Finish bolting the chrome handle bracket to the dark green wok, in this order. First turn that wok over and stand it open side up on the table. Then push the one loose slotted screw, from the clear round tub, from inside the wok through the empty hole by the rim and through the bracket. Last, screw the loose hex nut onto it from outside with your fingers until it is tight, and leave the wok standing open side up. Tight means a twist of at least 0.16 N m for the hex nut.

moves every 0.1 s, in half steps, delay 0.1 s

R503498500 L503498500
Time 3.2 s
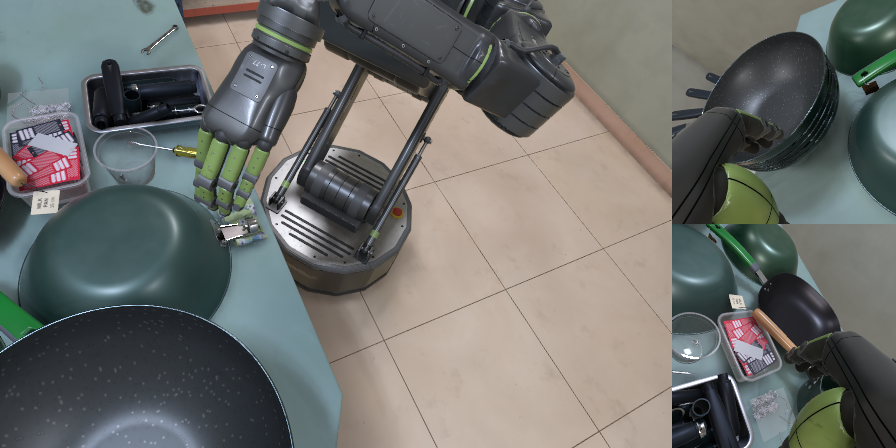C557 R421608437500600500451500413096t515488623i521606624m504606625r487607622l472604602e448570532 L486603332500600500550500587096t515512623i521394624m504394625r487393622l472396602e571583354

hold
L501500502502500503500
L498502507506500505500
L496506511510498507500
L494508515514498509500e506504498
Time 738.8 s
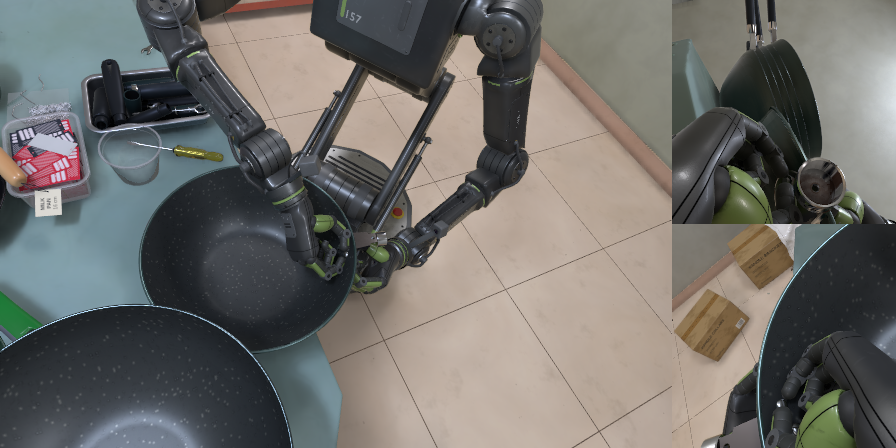C557 R532667339586551501479538410001t518535606i518559607m507543574r490540566l478539559e449622421 L530668338414450503502503600000t518465606i519444608m506457571r490460564l478460557e623677410

Ri499501501
Rt499499502
hold
hold
Rt500498502
hold
Rt500497502
hold
hold
Rt500496502i500500501
hold
hold
R505502504
hold
Ri499501501
Rt499496501
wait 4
Rt500498501
hold
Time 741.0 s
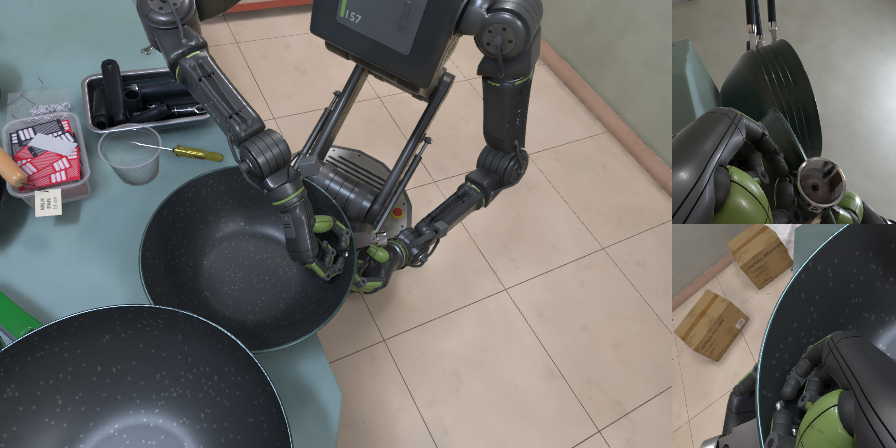C557 R532667339586551501478538410002t517534606i518559608m507543574r490540566l478539559e449622421 L530668338414450503502503600000t518465606i519444608m506457571r490460564l478460557e623677410

Rt500499501i499502500
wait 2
R505502504t500501500i500498500
R508504504t501505498i501493497m500500498r500500498l501500499
Rt501511495i502489494m500500497r500500497l501500497
R508504504t502514493i503487493m500500497 Lt500496499r500500499
Rm500500497r500500497l501500497
Rm500500497r500500497 L495494504
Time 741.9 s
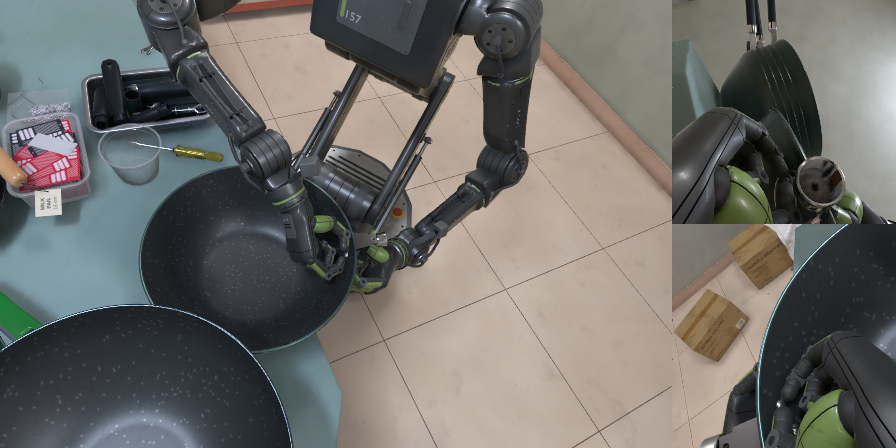C557 R532667339586551501478538410000t518535605i519557607m507543571r490540563l479539557e449622421 L530668338414450503502503600000t518465606i519444607m506457571r490460564l478460557e623677410

Rm500500497l500501498
Rm500500497r500500497l500500498
L500498503
Rm500500497r500501497l500501498
hold
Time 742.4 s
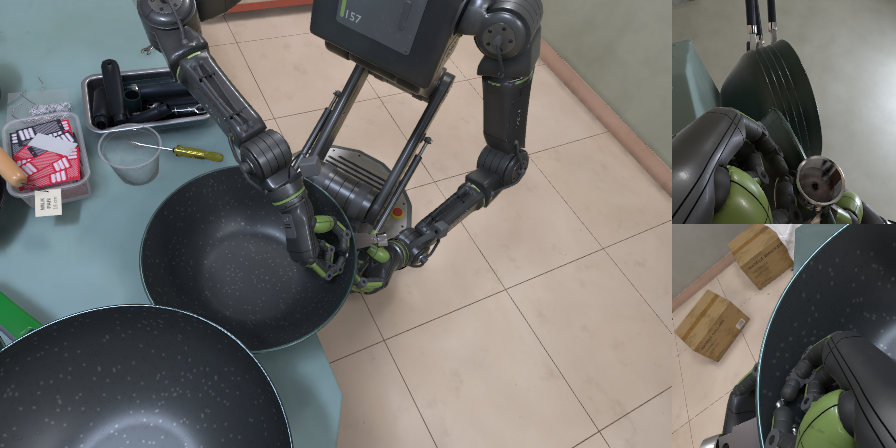C557 R532667339586551501478538410000t518536605i518557607m507543566r490540559l479540553e449622421 L530668338414450503502503600000t518464606i519444608m506457571r490460563l478460557e623677410

hold
Rm500501498r500501499l500501499 L500498503
hold
L498498501
Rm500501499r499501499
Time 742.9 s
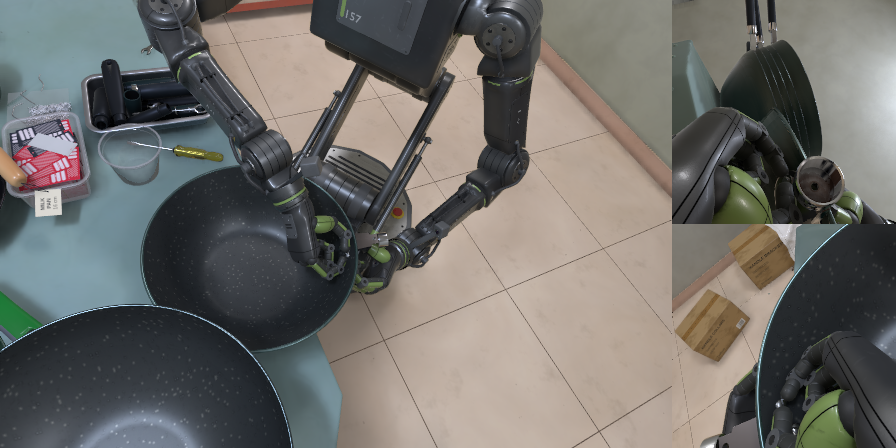C557 R532667339586551501479538410000t518536606i519557607m507544563r490542557l478542551e449623421 L530668338414449503502504600000t518464606i519444608m506457571r490460563l478460557e623677410

Lt500497499
Rt501511494i502490494r500501499 L496496501t500499500i500502499
Rt501508496i502492496 L492494503t500501500i500499500
Rt500506497i501494497 L492494503t500502500i500497500
Rt500505498i501495498 Lt500504501i500497500
Rt500504498i500496498 Lt500503501
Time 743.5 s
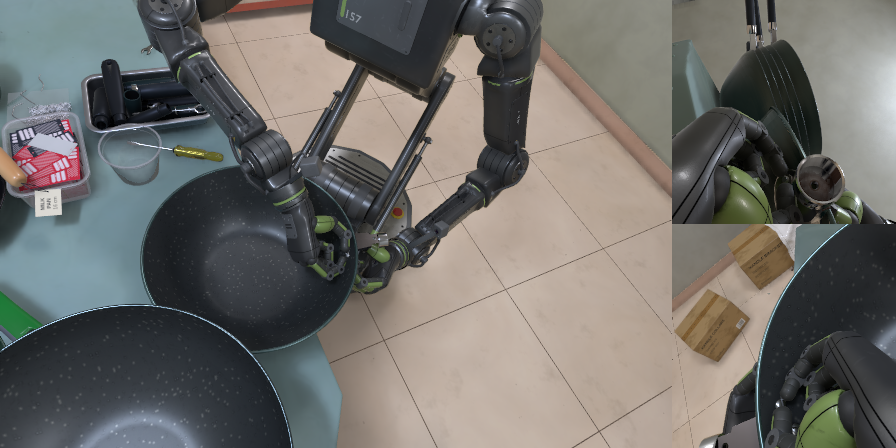C557 R532667339586551501479538410001t518535605i519557607m507545562r490543556l478542551e449623421 L530668338414450503502503600001t518466606i519443606m506457571r490460563l478460557e623677410

Rt500503499 Lt500501500
Ri500497499 Lt500499500i499497502
R504502505m500500501 L500496503
Rt500502499i500498499r500500501 L502498503i499496503
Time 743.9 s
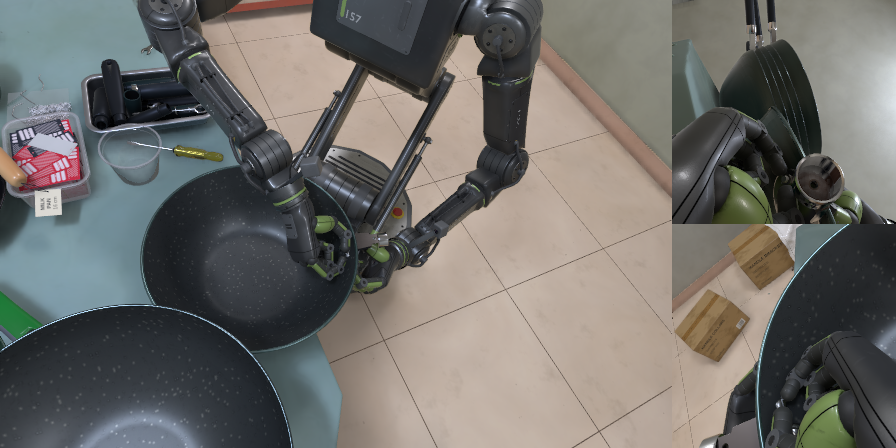C557 R532667339586551501479538410001t518535605i519557607m507545562r490543556l478542551e449623421 L530668338414450503502503600002t518467606i519442606m506457571r490460563l478460557e623677410

R501500504m500499502 L504498502
Rl501499501 L504498502
Rr500500501
Rt500503499m500500501 Li500498501
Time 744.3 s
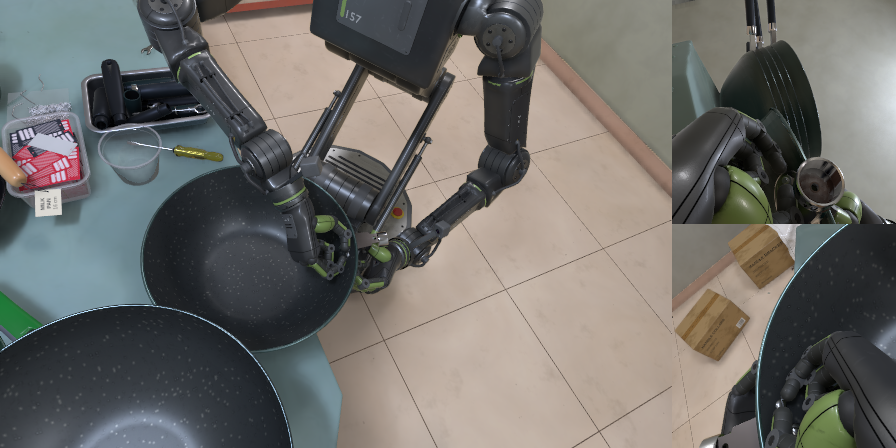C557 R532667339586551501479538410000t518535605i519557607m507544564r490542557l479541552e449623421 L531668339414450503502504600004t518466606i518439609m506457571r490460563l478460557e624677411

Lt500501500i500500499m500500501r500500501l500500501
Rm500500501r500500501l500500501 Lm500500502r500500502
Lm500500502l500500501
Rm500500501 Lt500499500i500502499m500500502r500500502l501501502
Rt500505498i501495498 L500500503504502499500t499495500i500505500
Rt500506498m500500499r499500499l500500499 L500500503512506499500
Rm500501498r499500498l500501498 L500498503513506500500t500497500i501505500
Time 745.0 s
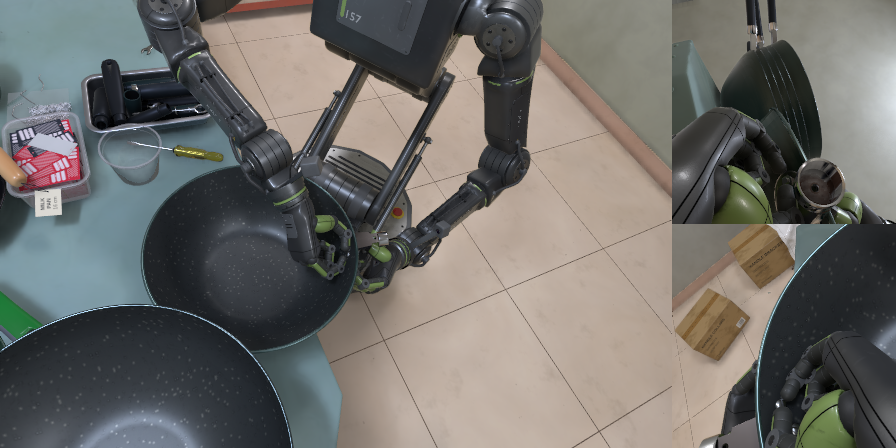C557 R532667339586551501479538410000t518535605i519557607m507544566r490542558l478541553e449623421 L531668339414450503502502600002t518466606i518441608m506457574r490460566l479461559e624677411

Ri501494498 L498496501507502500500t501503500i501505500
Rr500501498 Lt501502499i500501499
R502500503m500500499 L497494502t501499498i500502498m500500499r500500499l500500499
L494494502t500497498i500502498m500500497r500500497l500500498
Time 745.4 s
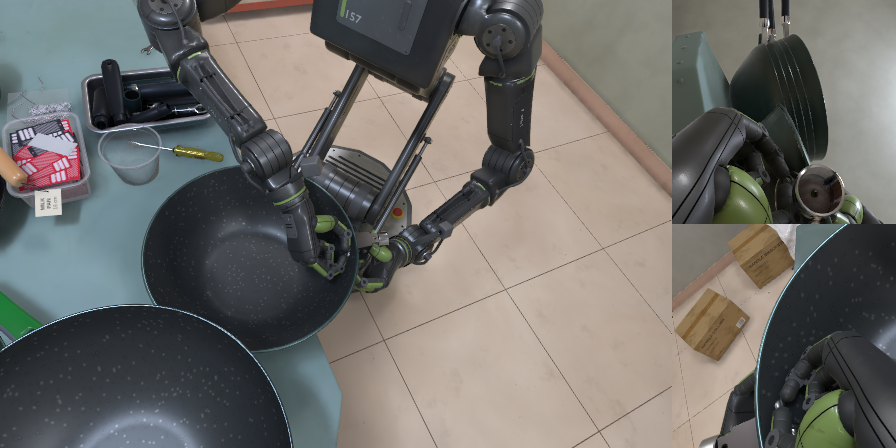C557 R532667339586551501479538410001t518535606i519556608m507545564r490543556l478542551e449622421 L531668338414450502505496600000t518466606i519445608m506457574r490460566l479461560e626676411

L494494502t500497499i500503499l500500497
Lm500500497r500500497
R504500505 Lm500500497r500500497l501499498
Lm500500497r500499498l501499498
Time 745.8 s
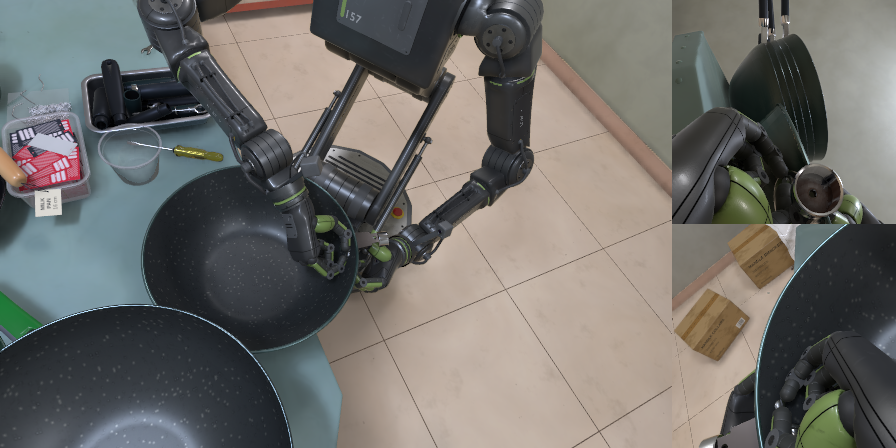C557 R532667339586551501479538410001t518535606i519556608m507545563r490543556l478542551e449622421 L530668338413450502505496600000t518465605i519444607m507457571r490460563l479461557e626676411

Lm500500497r500499498l500499498
hold
Rt500507496i501494496 L497494502
Rt500508496i501493496 L500496503
R502500503 L502496503m500500501
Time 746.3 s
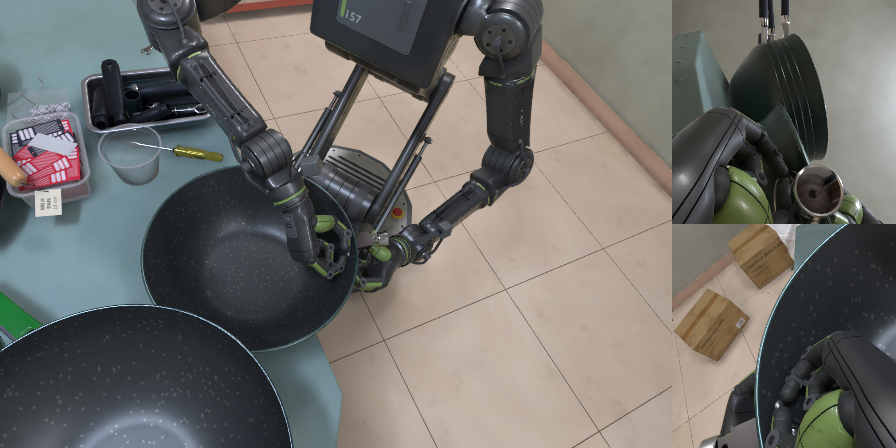C557 R532667339586551501479538410001t518535606i519557607m507545563r490543556l478542551e449622421 L530668339413450502505496600000t518465606i519444607m507456567r490459560l479460555e626676411

L504498502
Lt501496499i501505498
Lt501495498m500499499r500499499
L501498502t501494498i501506497m500499498l500499499
Lt501493497i501507496r499499498l500499498
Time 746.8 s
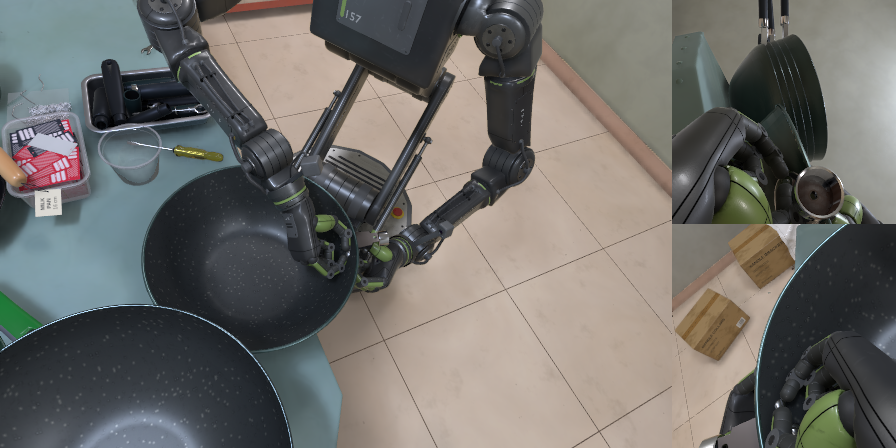C557 R532667339586551501479538410001t518535606i519557608m507545563r490543556l478542551e449622421 L531668339414450502505496600000t517465606i519445608m507456567r490459560l479460554e626676411

Lt501492497m500500498
Lt501492496i502508496m500500498r500499498l500500498
hold
Lt501490495i502509495l501500500
Lt501489494i501510494m500500502r500501501l501500501
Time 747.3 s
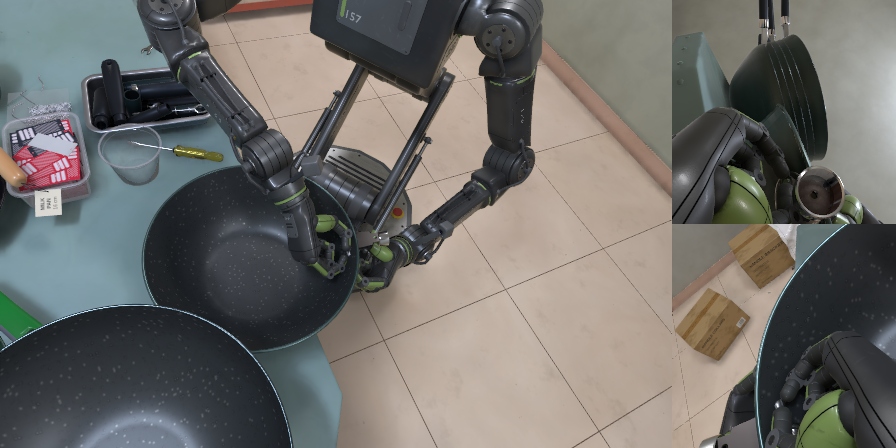C557 R532667339586551501479538410001t518535606i519557608m507545563r490543556l478542551e449622421 L531668339413450502505496600000t518465607i520445608m507456565r490458557l478459552e626676411

L498494501r500501502l501501502
L497494502t501488493i501511493
L494494502t501487493m500500501
L494494502
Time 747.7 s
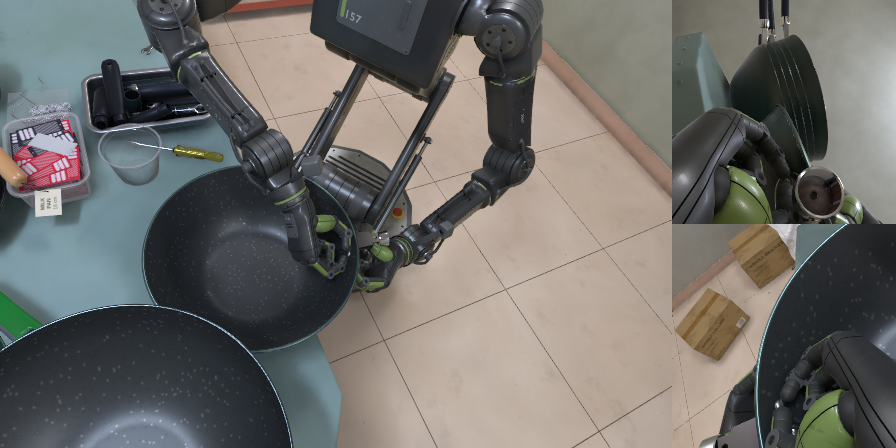C557 R532667339586551501479538410001t518535606i519557608m507545563r490543556l478542551e449622421 L531668339414450502505496600000t517465607i519445608m507456566r490458559l479460553e626676411

L491494502t503486492i503513492
L491492502
Lt503485491i503514491
L492492503
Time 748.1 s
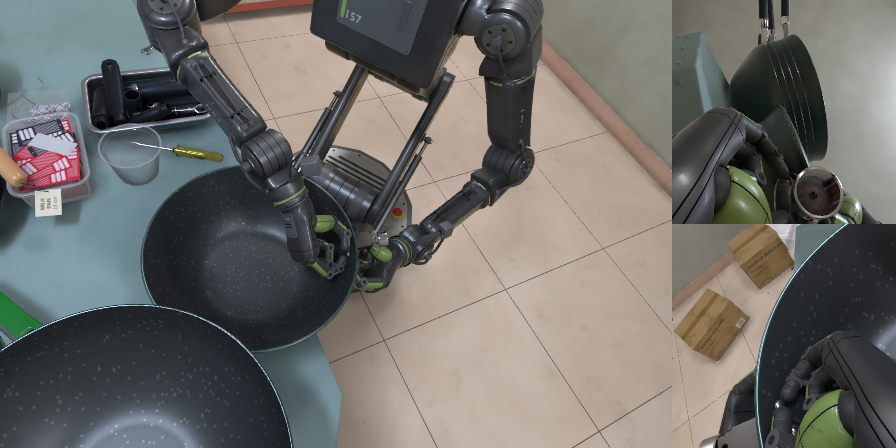C557 R532667339586551501479538410001t518535606i519557608m507545563r490543556l478542551e449622421 L531668338413450502505496600000t517465606i519445608m507456567r490458559l479460554e626676411

Lt503483491
Li503515490m500500499l500499500
Lt503482490i503516490r500500499
R504500505507504500500t501512494i503489493
R505500504518510501500t501515492i503486492 Lt503481489i503517489l500500499
R508498504524514502500i501486491
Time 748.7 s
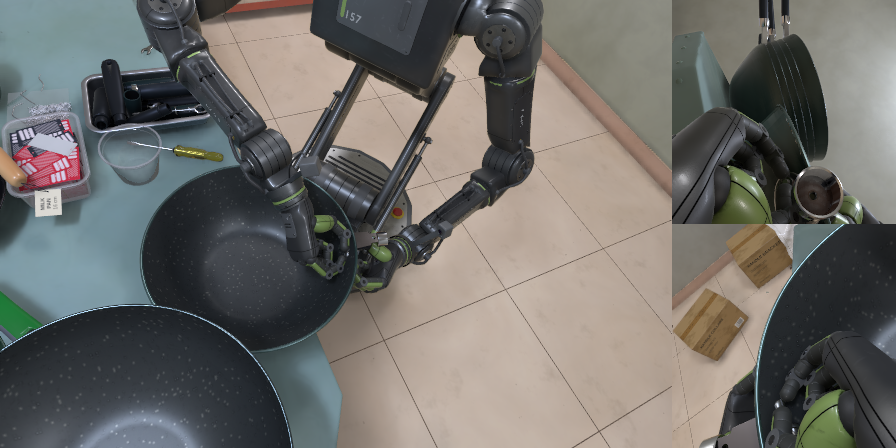C557 R532667339586551501477540411001t518535606i521557608m507545563r490543556l478542551e449622421 L530668338413450502505496600000t517465607i519445608m507456566r490458559l479459554e626676411

R508498504524514502500 Lt504480488i504518488m500500499r499499499
R509504506527514502500t504515492
R509504506527514502500 Lt504479487i504518487
R509504506520510500500
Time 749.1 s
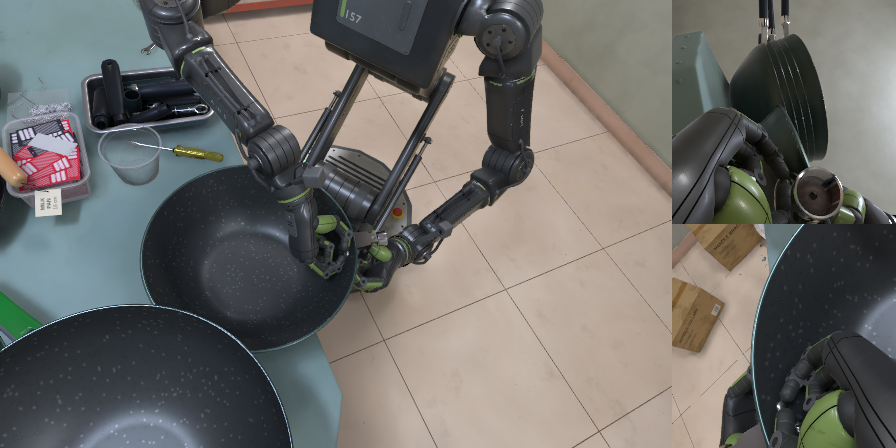C557 R532667339585552501468555423000t515535606i519557607m507545563r490543556l478542551e451618418 L530668338413450502505496600000t517465607i519445608m507456565r490458558l478459553e626676411

R509502506510506500500 Lt504478486i505519486m500500499r500500499l500499499
hold
Lt504477485i505520485
hold
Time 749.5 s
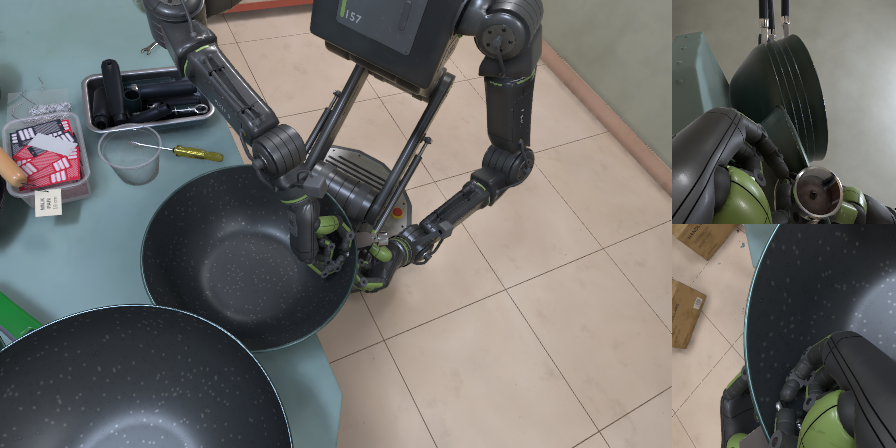C557 R532667339585552501463562430000t515536606i519557607m507545563r490543556l478542551e453617417 L530668338413450502505496600000t517465606i519445608m507456564r490458557l478458552e626676411

L492492503492496499500t504476484i505521484m500499499r500499499
L492490503482492499500
Rt505516491 L491490502474490499500t504475483i505522483
L491490502472488499500
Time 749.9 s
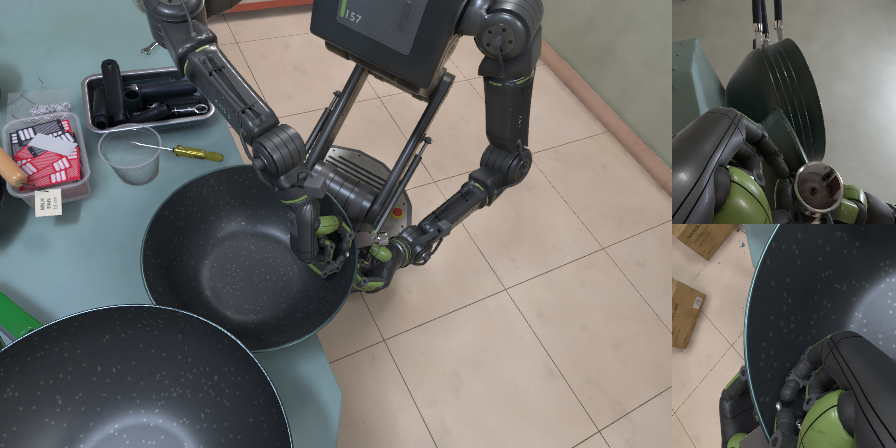C557 R532667340585552501463562430000t515535606i519557607m507545563r490543556l478542551e453617417 L530668338413451502502502600000t518465606i519445608m507455563r490457556l478458552e624677411

L490488503473488498500
L490488503473488498500
L490488503478490501500
hold
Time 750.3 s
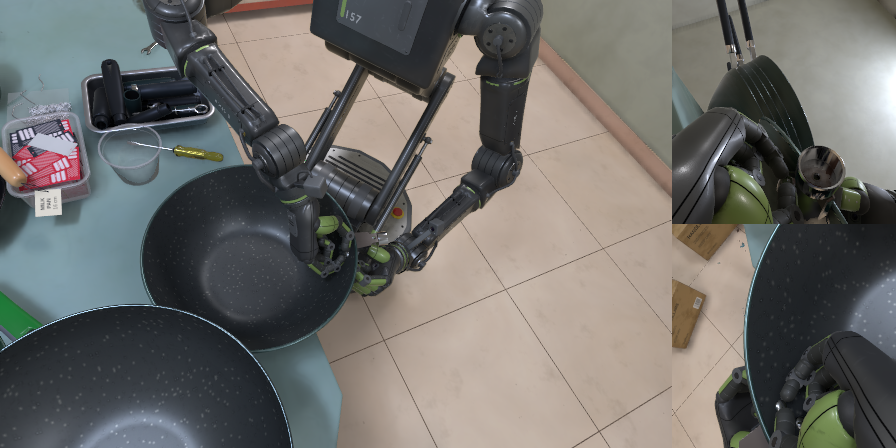C557 R532667339585552501463562430000t515535606i519557607m507545563r490543556l478542551e453617417 L530668338412453504493521597000t519465607i519445608m507455563r490457556l478458552e620679411

hold
L488486504494498499500
L488486504486494498500
L487484502476490498500
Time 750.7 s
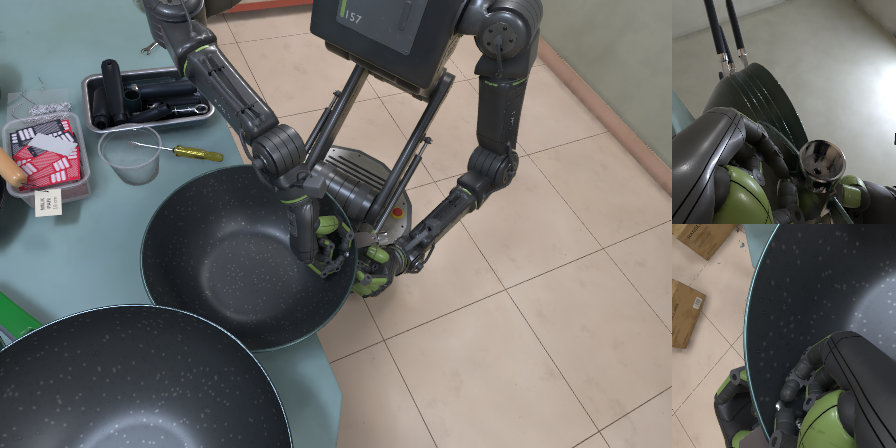C557 R532667339585552501463562430000t515535606i519557607m507545563r490543556l478542551e453617417 L530668338412452504490525596000t519465607i519445608m507455563r490457556l478458552e618679411

L487484502482492499500
hold
hold
R514506505t506516492 L489484506
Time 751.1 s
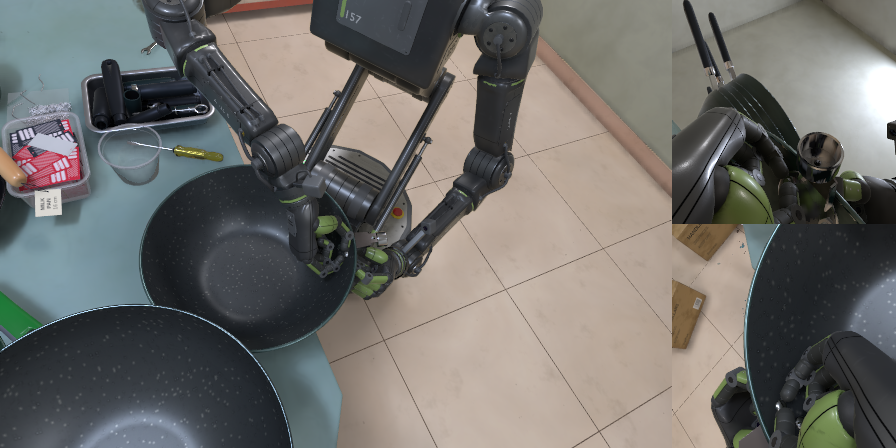C557 R532667339585552501463562430000t515535606i519557607m507545563r490543556l478542551e452617417 L530668338411454504486535593001t520465607i519445608m507455563r490457556l478458552e616680410

R512506503
R512508503 L488482507
L488480507
Rt504516492 L489480508496500501500
hold
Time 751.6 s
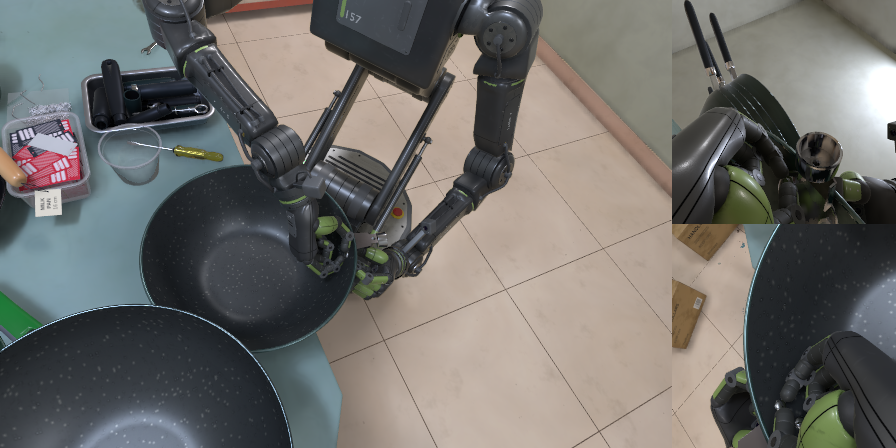C557 R532667339585552501463561430000t516535606i519556607m507545563r490543556l478542551e453617417 L530668338411454504486534593001t520465607i519445608m507455563r490457556l478458552e616680410

R511508504
hold
hold
L488480507490496503500
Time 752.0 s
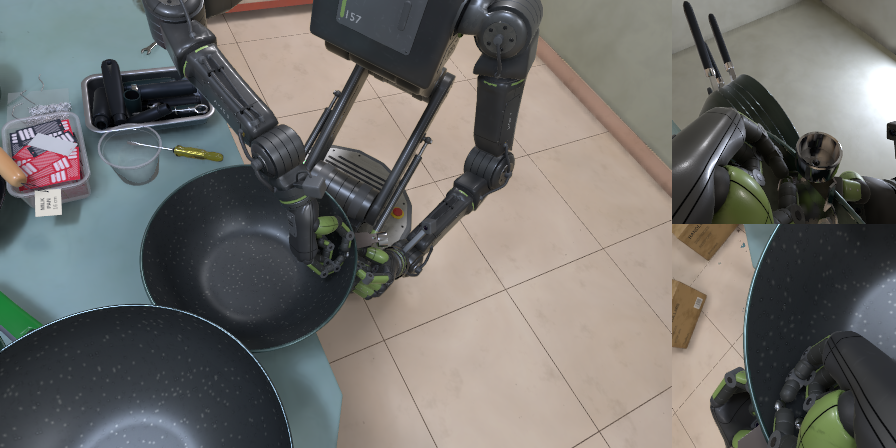C557 R532667339585552501463562430001t516535606i519556607m507545563r490543556l478542551e453617417 L530668338411454504486535593001t519465607i519445608m507455563r490457556l478458552e616680410

L486480508485494504500
L486480508487496502500
hold
hold
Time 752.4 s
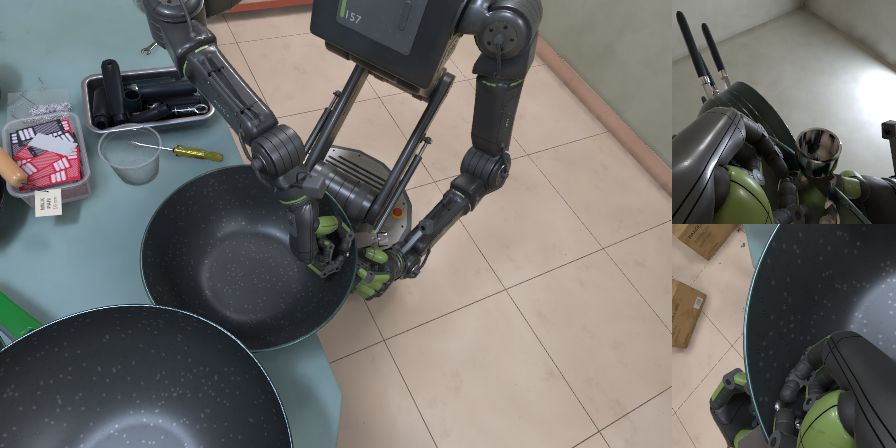C557 R532667339585552501464562430001t516535606i519556607m507545563r490543556l478542551e453617417 L530668338412453504483540590001t519465607i519445608m507455563r490457556l478458552e614680410

L488480507483492500500
L488480507472486499500
L488482507479490498500
hold
